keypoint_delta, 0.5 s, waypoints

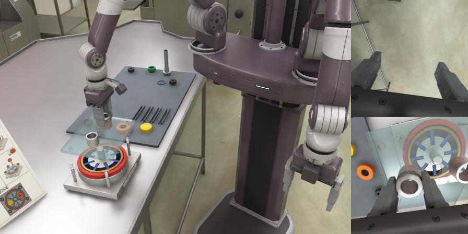R -255 638 941, 0 100 2, -29 2 -96, 42. L 298 637 588, 0 100 0, 79 0 -61, 94. Base. Camera 1630, -2 56 83, 100 3 0

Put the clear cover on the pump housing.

R499521484496501486502499506 L500500500500500501500499501 B500500500
